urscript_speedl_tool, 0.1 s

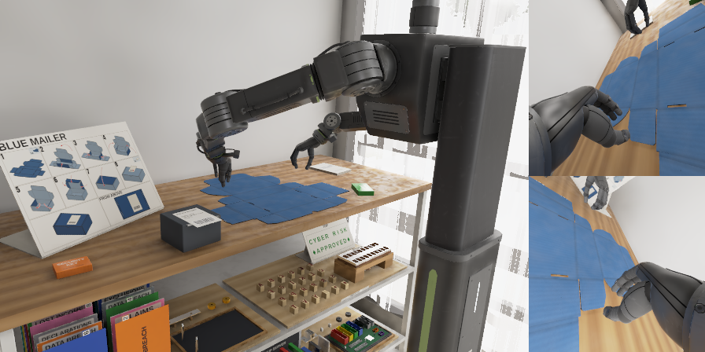R 151 413 1604, -10 99 0, -99 -10 1, 27, tips 13 19 105, 17 59 105, 4 59 105, -10 60 102, -23 61 92. L -121 413 1380, 1 99 11, -18 11 -98, 26, tips 13 -20 104, 17 -59 105, 3 -59 105, -10 -59 102, -23 -61 92. Base. Camera 487, 1 27 96, 100 -2 0

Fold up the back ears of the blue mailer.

speedl(in_tool([0.000, 0.000, 0.000, 0.00, 0.00, 0.00]), a=5) # right
rq_move(170) # right
set_thumb([0.000, 0.000, 0.000]) # right
set_index([0.000, 0.000, 0.000]) # right
set_middle([0.000, 0.000, 0.000]) # right
set_ring([0.000, 0.000, 0.000]) # right
set_little([0.000, 0.000, 0.000]) # right
speedl(in_tool([0.000, 0.000, 0.000, 0.00, 0.00, 0.00]), a=5) # left
rq_move(153) # left
set_thumb([0.000, 0.070, 0.000]) # left
set_index([-0.010, -0.080, 0.010]) # left
set_middle([0.000, 0.080, -0.050]) # left
set_ring([0.000, 0.051, -0.020]) # left
set_little([-0.001, 0.019, 0.000]) # left
set_base([0.000, 0.000, 0.00])
